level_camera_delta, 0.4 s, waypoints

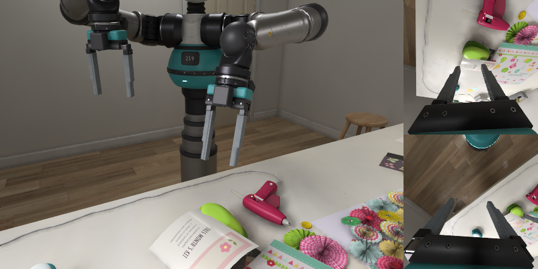R -214 157 690, 0 100 0, 95 0 -30, 80. L 34 250 514, -16 94 -31, 88 -1 -48, 51. Camera 401, 0 37 93, 100 1 0

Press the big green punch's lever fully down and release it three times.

R500500500 L507474512501500500529
